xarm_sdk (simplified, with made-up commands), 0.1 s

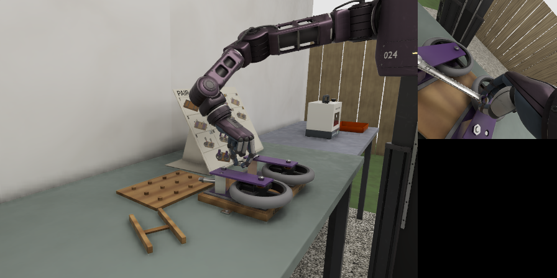R 464 -157 98, -2 3 -100, -58 81 3, 11, tips 12 27 104, 20 52 105, 5 49 106, -8 36 47, -18 35 43. Base. Camera 836 448 307, -41 -89 -21, -91 42 1
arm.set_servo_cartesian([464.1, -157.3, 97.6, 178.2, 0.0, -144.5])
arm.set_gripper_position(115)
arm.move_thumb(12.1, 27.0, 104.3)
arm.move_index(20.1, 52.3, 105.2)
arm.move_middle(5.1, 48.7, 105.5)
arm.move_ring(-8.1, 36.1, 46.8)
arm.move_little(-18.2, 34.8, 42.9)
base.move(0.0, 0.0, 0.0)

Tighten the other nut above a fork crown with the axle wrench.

arm.set_servo_cartesian([462.8, -160.5, 97.9, 178.2, -0.1, -144.5])
arm.set_gripper_position(5)
arm.move_thumb(14.0, 39.3, 101.0)
arm.move_index(18.4, 43.2, 102.2)
arm.move_middle(5.0, 45.6, 104.7)
arm.move_ring(-8.2, 35.3, 47.3)
arm.move_little(-17.7, 34.1, 43.5)
base.move(0.0, -0.1, 0.0)
